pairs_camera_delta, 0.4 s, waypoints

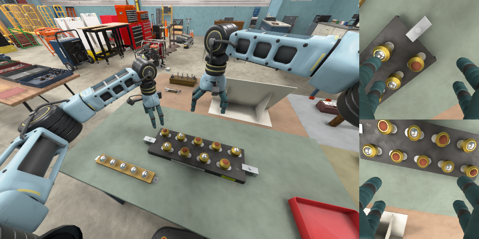R 110 -51 466, 0 72 69, -99 -8 9, 97, tips 19 -56 131, 19 57 132, -19 57 132, -19 -57 132. L -123 -14 571, 0 72 69, -48 -61 63, 96, tips 19 56 131, 19 -57 131, -19 -57 131, -19 57 131. Base. Camera 1419, 0 -72 -69

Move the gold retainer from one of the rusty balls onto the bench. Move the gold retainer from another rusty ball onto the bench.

R: position x=+36 y=+72 z=+7 rotation rx=+0.1 ry=-8.3 rz=-8.0 grip=-32 thumb thumb_x=+0 thumb_y=+18 thumb_z=+0 index index_x=+0 index_y=-17 index_z=+0 middle middle_x=+0 middle_y=-17 middle_z=+0 ring ring_x=+0 ring_y=+17 ring_z=+0 | L: position x=+15 y=+11 z=+18 grip=-31 thumb thumb_x=+0 thumb_y=-17 thumb_z=+0 index index_x=+0 index_y=+17 index_z=+0 middle middle_x=+0 middle_y=+17 middle_z=+0 ring ring_x=+0 ring_y=-17 ring_z=+0 | base forward=+0 left=+0 turn_left=+0.0
